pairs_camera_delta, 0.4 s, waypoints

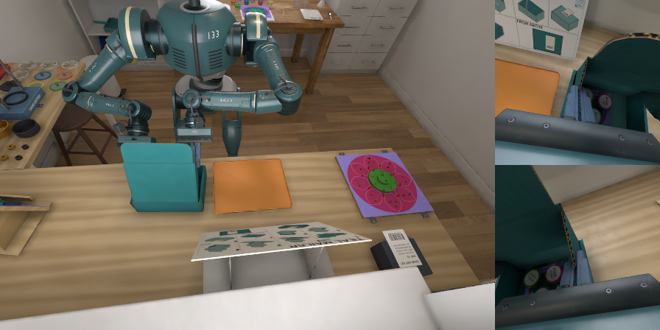R -380 22 749, -4 100 -6, -100 -4 -2, 2. L -172 -4 746, 1 99 13, -99 3 -13, 2. Base. Camera 774, 6 -59 -80

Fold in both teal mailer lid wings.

R: position x=+0 y=+5 z=+31 rotation rx=-14.7 ry=-0.6 rz=-1.7 grip=-2 | L: position x=-5 y=+2 z=+41 rotation rx=-13.9 ry=+0.2 rz=-0.2 grip=-1
